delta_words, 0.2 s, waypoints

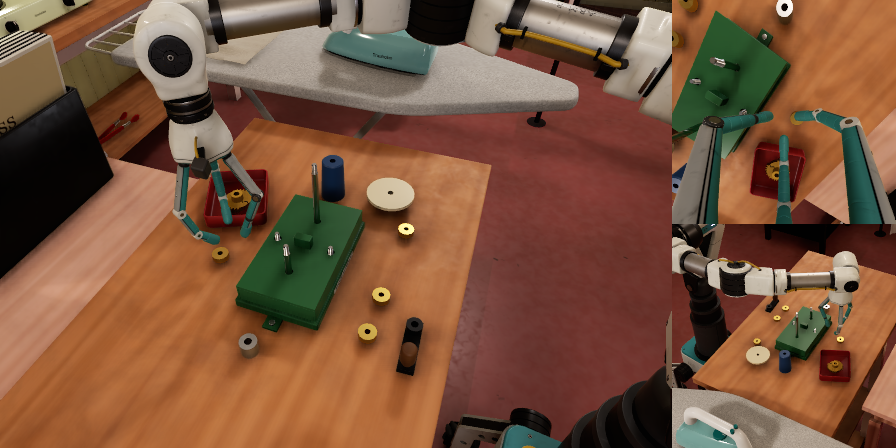R -174 524 522, 7 100 -5, -96 8 27, 38, tips 0 -26 199, 22 13 199, -22 13 199. Camera 598, -1 70 71, 100 1 0

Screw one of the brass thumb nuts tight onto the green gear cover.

R left 25 down 23 away 3 tipnear 1 ccw 1 open 1t500500500i500500499m500500500
